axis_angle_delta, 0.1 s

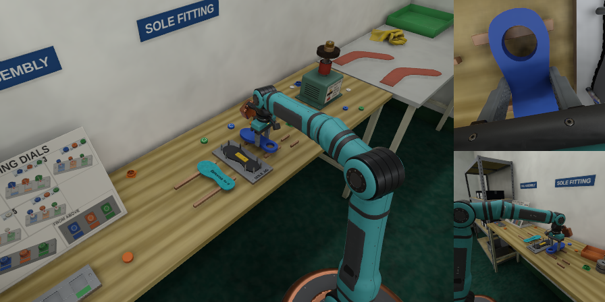R 623 -357 43, 0 0 -100, 23 97 0, 51. Camera 176 638 976, 39 -62 -68, -85 -53 -1

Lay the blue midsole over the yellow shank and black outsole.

position: 0.4 2.7 4.8; rotation: 0.06 0.05 -1.00 1.0; gripper: 4.1
